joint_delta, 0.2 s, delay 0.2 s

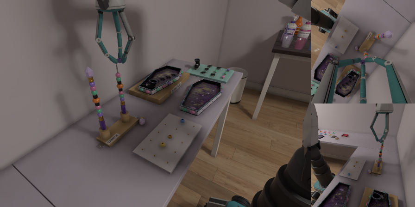R joints 115 17 -93 92 109 -92 71, 587 33 279, 0 0 -100, 100 7 0, 13, tips 0 -13 199, 10 6 200, -12 7 200. Torso joints 293. Camera 167 430 492, 47 -67 -57, -83 -56 -3

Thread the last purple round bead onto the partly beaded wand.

R506484506458501486478487t500504499i493495497m506498498
